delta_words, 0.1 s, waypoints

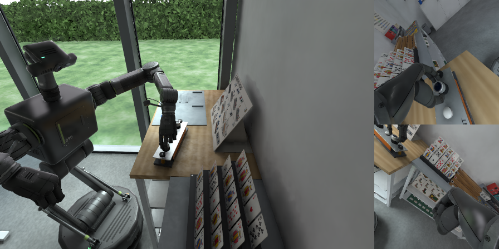R -400 488 351, 0 100 0, 100 0 0, 0, tips 21 44 80, 17 48 125, 6 43 74, -10 40 66, -22 39 59. L -114 567 700, 0 100 1, 6 -1 100, 39, tips 15 -20 124, 24 -73 125, 6 -73 125, -10 -41 63, -21 -39 57. Base. Camera 654, -1 55 83, 100 3 0

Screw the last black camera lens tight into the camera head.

R up 1 ccw 1t501501501i500500500m500500500r500500500l500500500 L left 1 up 1 near 1 tipnear 1 ccw 36 close 1t500500500i500501500m500500500r500500502l500500502 B500500500
